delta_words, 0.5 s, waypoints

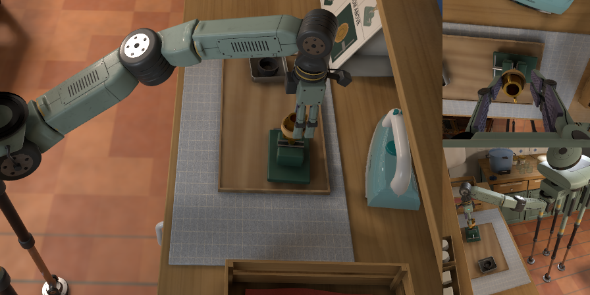R 188 939 799, 1 100 0, 5 0 -100, 56. Base. Camera 1101, 1 79 61, 100 -1 0

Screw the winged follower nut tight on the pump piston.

R left 13 down 1 away 5 tipaway 0 close 31 B500500500
